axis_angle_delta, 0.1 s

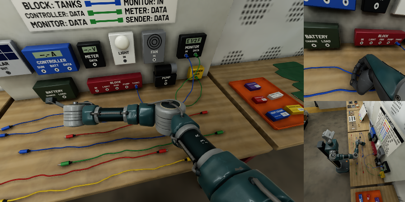R 604 233 9, 21 45 -87, 90 -44 -1, 0, tips 18 38 107, 19 50 108, 7 44 68, -10 40 60, -21 39 54. Base. Head -12 45. Camera 133 -17 522, 69 -15 -71, -21 -98 0

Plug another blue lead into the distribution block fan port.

position: 2.4 0.6 0.2; rotation: 0.00 0.01 1.00 7.6; thumb: 0.1 1.4 -0.9; index: 0.2 -1.2 -1.0; middle: 0.0 0.0 -0.3; ring: 0.0 0.1 -0.3; little: 0.0 0.0 -0.1
base: 0.0 0.0 0.0
